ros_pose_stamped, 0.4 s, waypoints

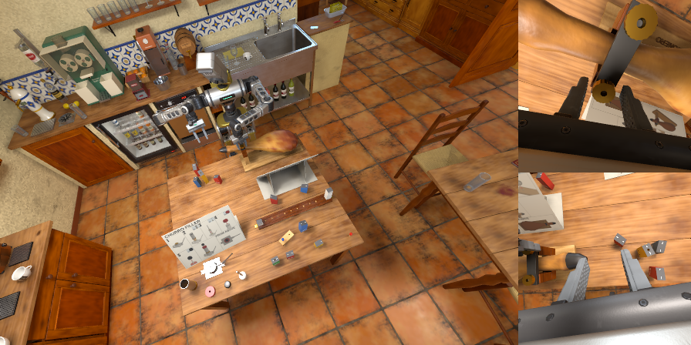R 429 -249 410, 49 7 -87, 14 -99 0, 45. L 477 -21 269, 0 0 -100, -18 98 0, 45. Base. Camera 1491 -58 1421, -55 6 -83, 31 94 -14
right_pose: {position: {x: 0.4290, y: -0.2493, z: 0.4101}, orientation: {x: -0.964, y: -0.066, z: -0.257, w: 0.019}}
right_gripper: {position: 0.0446}
left_pose: {position: {x: 0.4766, y: -0.0206, z: 0.2691}, orientation: {x: 0.089, y: -0.996, z: 0.001, w: 0.002}}
left_gripper: {position: 0.0451}
base: {forward: 0.0000, left: 0.0000, turn_left: 0.000}

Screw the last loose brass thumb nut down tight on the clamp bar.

right_pose: {position: {x: 0.4288, y: -0.2495, z: 0.4102}, orientation: {x: -0.964, y: -0.066, z: -0.257, w: 0.019}}
left_pose: {position: {x: 0.4803, y: -0.0129, z: 0.3311}, orientation: {x: 0.170, y: -0.985, z: 0.012, w: -0.016}}
base: {forward: -0.0001, left: 0.0000, turn_left: 0.000}
